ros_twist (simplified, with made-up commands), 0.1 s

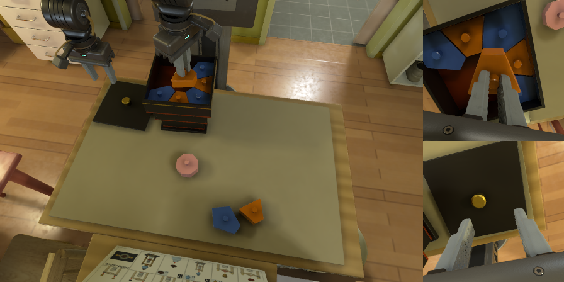R 414 -278 154, 0 0 -100, -11 -99 0, 50. L 454 -18 253, 0 0 -100, 86 -52 0, 12. Base. Camera 884 85 696, -46 -3 -89, -8 100 1

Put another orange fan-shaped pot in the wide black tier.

right_twist: {linear: {x: 0.000, y: 0.000, z: 0.000}, angular: {x: 0.00, y: 0.00, z: 0.00}}
right_gripper: {position: 0.050}
left_twist: {linear: {x: -0.066, y: -0.188, z: -0.001}, angular: {x: -0.01, y: -0.04, z: 0.62}}
left_gripper: {position: 0.009}
cmd_vel: {linear: {x: 0.000, y: 0.000}, angular: {z: 0.00}}
